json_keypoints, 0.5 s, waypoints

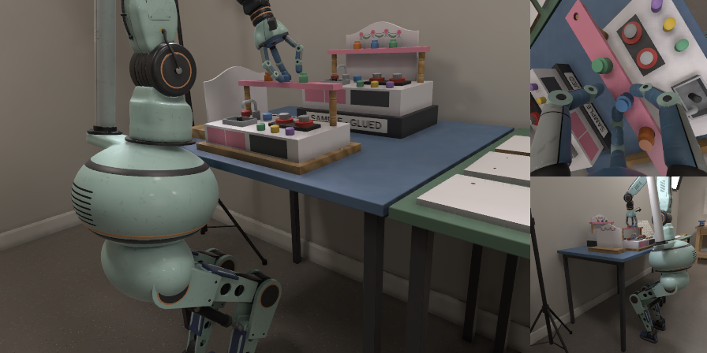R 277 -101 960, 10 -41 -91, -39 82 -42, 39, tips 0 -32 147, 23 14 148, -22 10 147. Base. Camera -538 -884 1060, 63 70 -32, 72 -69 -7
{"arm": {"points": [264.8, -51.3, 1068.5, 289.0, -124.9, 972.2, 265.6, -76.6, 947.5], "thumb": [0.0, -31.9, 146.6], "index": [23.2, 13.7, 148.1], "middle": [-21.6, 10.0, 147.2]}, "base": [0.0, 0.0, 0.000]}

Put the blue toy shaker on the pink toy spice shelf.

{"arm": {"points": [264.7, -48.3, 1086.2, 292.4, -129.3, 993.7, 262.1, -66.3, 961.5], "thumb": [0.0, -34.0, 146.6], "index": [30.2, 17.7, 147.1], "middle": [-34.3, 22.2, 145.6]}, "base": [-0.1, 0.0, 0.000]}
